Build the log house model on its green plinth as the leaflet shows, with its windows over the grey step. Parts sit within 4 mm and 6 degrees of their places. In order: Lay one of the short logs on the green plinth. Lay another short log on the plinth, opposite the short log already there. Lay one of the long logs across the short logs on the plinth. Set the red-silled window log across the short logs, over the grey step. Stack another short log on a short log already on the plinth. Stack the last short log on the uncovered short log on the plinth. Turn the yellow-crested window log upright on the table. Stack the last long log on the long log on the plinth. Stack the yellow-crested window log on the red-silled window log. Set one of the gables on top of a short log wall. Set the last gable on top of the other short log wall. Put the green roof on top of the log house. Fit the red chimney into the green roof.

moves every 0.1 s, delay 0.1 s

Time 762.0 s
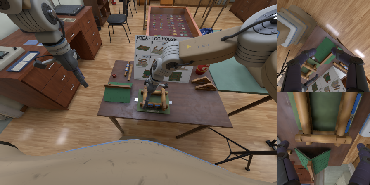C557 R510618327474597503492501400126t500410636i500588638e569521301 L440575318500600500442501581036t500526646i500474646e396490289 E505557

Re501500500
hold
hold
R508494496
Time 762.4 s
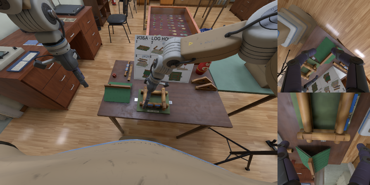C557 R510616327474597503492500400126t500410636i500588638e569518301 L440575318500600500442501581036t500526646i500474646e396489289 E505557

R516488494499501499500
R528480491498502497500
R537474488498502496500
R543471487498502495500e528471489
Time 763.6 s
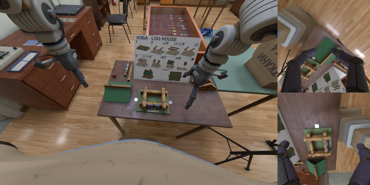C557 R557585313492600501481499402126t500410636i500588638e601491284 L440575318500600500442501581036t500526646i500474646e396489289 E505557

R541472485499504494500
R531478488499503496500
R521485491499502497500
R510492495
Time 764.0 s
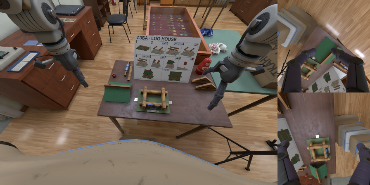C557 R573575308498600500476500403126t500410636i500588638e611487273 L440575318500600500442500581036t500526646i500474646e396489290 E505557

hold
hold
hold
hold
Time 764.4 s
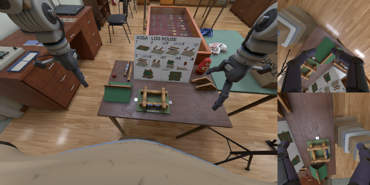C557 R575574308499600500476500403126t500410636i500588638e612486271 L440575318500600500442500581036t500526646i500474646e396489289 E505557

hold
hold
R499499499
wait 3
B501500497
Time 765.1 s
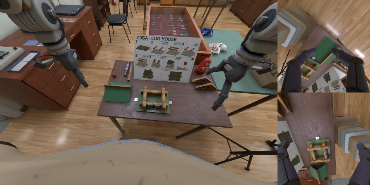C557 R574574308500600500476500403126t500410636i500588638e612486271 L440575318500600500442500581036t500526646i500474646e396489289 E505557

B502501487
B505501473
B508501459
B510502448
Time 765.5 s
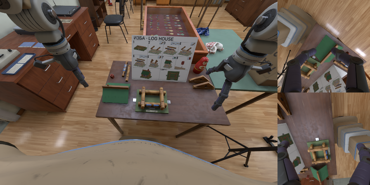C557 R574574308500600500476500403126t500410636i500588638e612486272 L440575318500600500442500581036t500526646i500474646e396489290 E505557

B512502439
R500499498 B513502432
B513502429
B514503426
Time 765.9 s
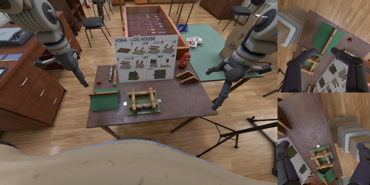C557 R574574308500600500476500403126t500410636i500588638e612486271 L440575318500600500442501581036t500526646i500474646e396489289 E505557

B514503430
B513502434
B511501442
B509501453
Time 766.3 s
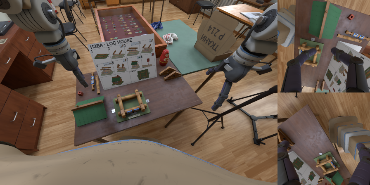C557 R574574308499600500476500403126t500410636i500588638e612486271 L440575318500600500442501581036t500526646i500474646e396489289 E505557

B506502465
B503501481
hold
hold
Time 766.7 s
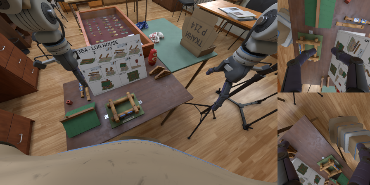C557 R574574307499600500476500403126t500410636i500588638e612486271 L440575318500600500442500581036t500526646i500474646e396489289 E505557

hold
hold
Lt500502501i500498501
Lt500518503i500482503
